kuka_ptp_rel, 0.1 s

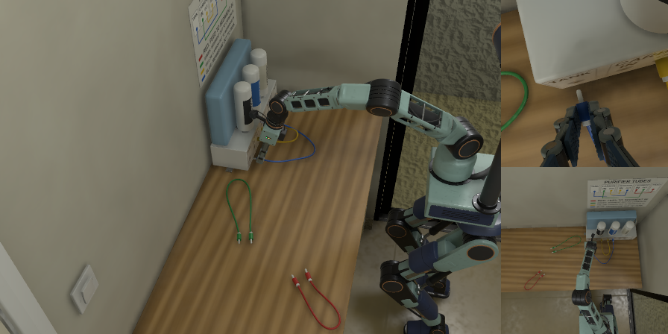R joints -31 48 -42 80 39 48 -18, 690 50 57, 30 -1 -96, -1 -100 1, 13. Torso joints 273. Base. Camera 265 1442 1472, 23 -67 -71, -96 -26 -6

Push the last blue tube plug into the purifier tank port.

PTP_REL {A1 0.22, A2 0.83, A3 -0.34, A4 -1.34, A5 0.43, A6 0.74, A7 0.11}
GRIP(0.0)
